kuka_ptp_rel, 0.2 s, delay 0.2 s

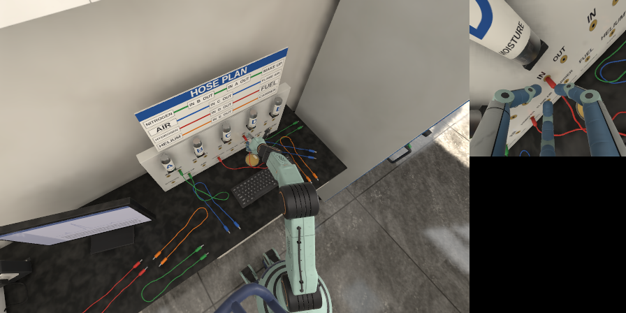R joints 26 30 98 116 18 40, 648 -251 214, 79 -11 -60, -61 -18 -77, 25, tips 0 -20 146, 18 11 146, -18 10 146. Torso joints 268. Base. Camera 168 169 1216, 39 -26 -89, -54 -84 1

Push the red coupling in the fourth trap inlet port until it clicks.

PTP_REL {A1 -0.49, A2 4.23, A3 -2.02, A4 6.45, A5 0.74, A6 -6.48}
GRIP(21.9)
SET_thumb({thumb_x 0.0, thumb_y -5.6, thumb_z 2.9})
SET_index({index_x 6.9, index_y 3.8, index_z 3.2})
SET_middle({middle_x -6.6, middle_y 4.1, middle_z 3.5})
